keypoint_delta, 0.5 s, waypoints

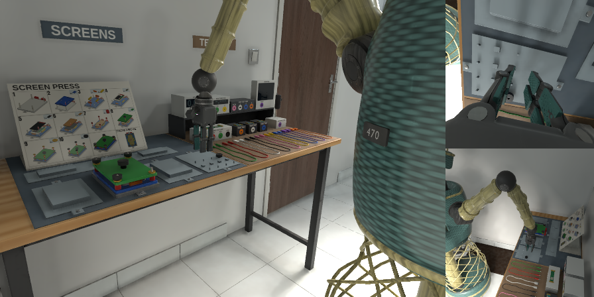R -64 294 1004, -1 100 -1, -60 0 80, 30. Base. Camera 349, 1 29 96, 100 -3 0

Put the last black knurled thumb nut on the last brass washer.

R556509533506499503500500499 B500500500
